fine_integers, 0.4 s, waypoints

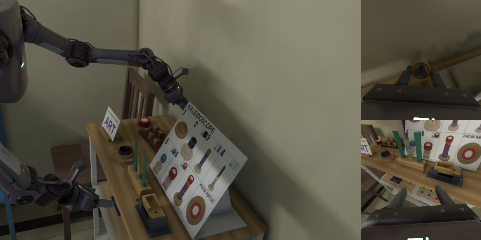R 349 -271 92, 65 50 -57, 60 -80 0, 76. L 732 133 179, 62 -17 -76, -27 -96 0, 49. Base. Camera 321 -1209 818, 24 87 -44, 97 -24 6
34921,-27120,9237,-24184,-8113,-12555,7555,73191,13250,17921,28387,-3983,10407,4861,0,0,0

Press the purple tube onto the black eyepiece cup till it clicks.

34869,-27114,9255,-24180,-8109,-12558,7555,66780,12395,23488,27970,-5217,10115,3901,-4,-11,0
